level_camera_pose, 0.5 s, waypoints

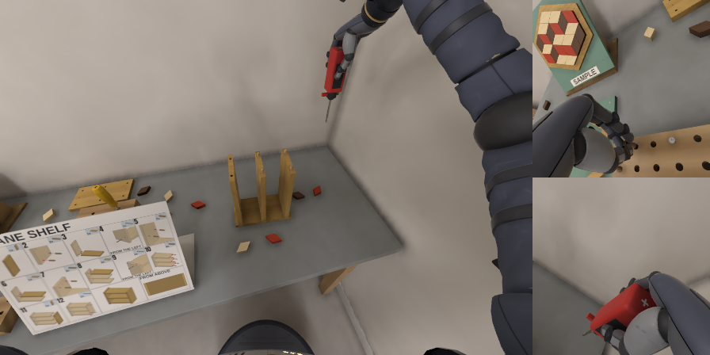R 198 187 572, 0 100 0, -25 0 97, 34, tips 25 29 122, 23 79 125, 4 78 125, -12 65 120, -27 73 109. L -845 595 83, -1 100 0, 57 1 -82, 0, tips 15 -38 124, 24 -53 126, 6 -53 125, -10 -40 64, -21 -39 58. Base. Head 0 47. Camera 669, 0 73 68, 100 0 0
R550547393500600500475500597034t500500500i500500500m500500500r500500500l500500500 L289649271499600500557501418000t500500500i500500500m500500500r500500500l500500500 B500500500 E500500

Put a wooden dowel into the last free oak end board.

R549546393500600500475500597019t501546472i498464489m501488497 L304617297499600500522500402000t500499500i500502500
